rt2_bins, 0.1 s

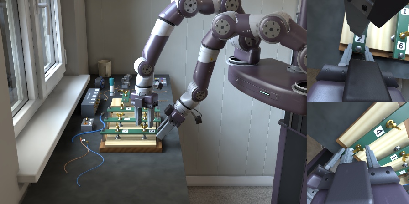R 477 -218 98, 0 1 -100, 62 -78 -1, 43. L 420 -194 55, 57 -24 -79, -38 -92 0, 34. Base. Camera 981 1051 687, -37 -86 -34, -92 39 0

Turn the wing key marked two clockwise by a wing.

0 128 128 128 128 128 170 138 128 128 128 128 128 128 255 128 128 128
